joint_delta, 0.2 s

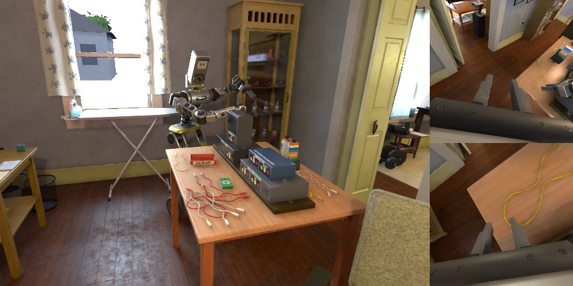R joints 71 6 -61 66 -120 80 14, 583 33 887, 27 31 -91, 61 -79 -9, 34. L joints 146 81 -111 138 -107 80 61, 415 302 1124, 82 7 -57, 8 -100 0, 34. Torso joints 349. Base. Camera 1541 -1555 1409, -60 73 -31, 77 64 2

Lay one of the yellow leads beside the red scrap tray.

R500473471462462472500500
